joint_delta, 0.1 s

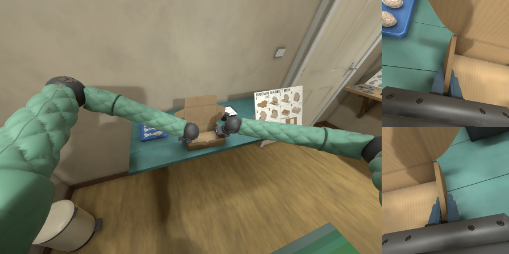R joints 75 47 -93 113 42 -59 62, 804 -132 39, 58 19 -79, 30 -95 0, 9. L joints 95 32 -117 118 44 -80 116, 734 87 41, 59 19 -79, 30 -95 0, 8. Torso joints 624. Base. Head 4 39. Camera 148 12 616, 77 6 -63, 8 -100 0

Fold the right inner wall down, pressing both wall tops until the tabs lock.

R500499501500499496505499 L500501500501499504496499 B500500500
